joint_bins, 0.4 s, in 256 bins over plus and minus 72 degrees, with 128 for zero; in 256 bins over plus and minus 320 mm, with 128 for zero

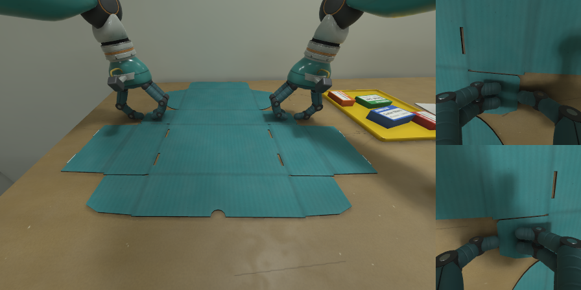R joints 79 43 -76 62 92 -70 -56, 580 -190 3, 1 14 -99, 1 99 14, 21, tips 0 -21 130, 12 17 131, -12 17 131. L joints 77 40 -69 59 86 -75 -58, 583 184 3, -1 -13 -99, 1 99 -13, 22, tips 0 21 130, 12 -18 130, -12 -18 130. Torso joints 474. Base. Head 0 40. Camera 192 0 235, 77 0 -64, 0 -100 0

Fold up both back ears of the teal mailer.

129 129 128 130 128 127 129 42 128 128 128 128 128 128 128 128 128 129 129 128 130 128 127 129 42 128 128 128 128 128 128 128 128 128 128 128 128 128 128 128
